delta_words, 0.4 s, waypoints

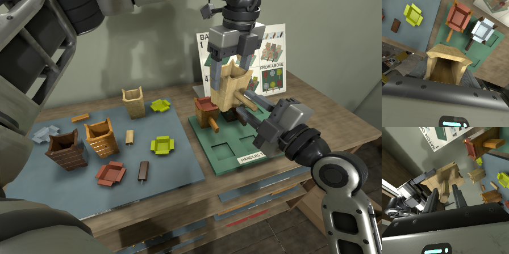R 128 246 325, -50 0 86, -26 95 -15, 34. L 94 225 391, -1 100 0, 87 0 50, 71. Base. Head 26 45. Camera 1338, 0 71 71, 100 0 0

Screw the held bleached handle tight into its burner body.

R right 1 near 1 tipaway 28 ccw 1 tipright 48 L up 1 close 10
